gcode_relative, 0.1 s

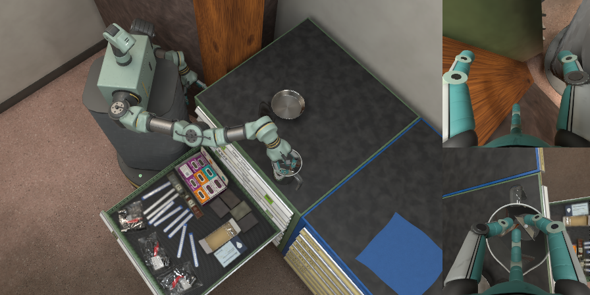R 753 -380 1134, 48 -23 -85, -88 -14 -46, 20, tips 0 -15 146, 21 12 148, -13 8 147. L 276 164 692, 45 -34 -82, -69 -72 -9, 142, tips 0 82 147, 71 -41 147, -71 -41 147. Camera 622 -989 2710, -8 38 -92, 99 12 -4

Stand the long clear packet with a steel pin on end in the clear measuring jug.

T1 G91 G1 X-6.1 Y0.8 Z15.5 A0.0 B0.0 C0.0 S54.7
T1 M100 (thumb) 0.0 -7.5 0.0
T1 M100 (index) 7.4 4.1 -0.4
T1 M100 (middle) -7.0 4.5 0.0
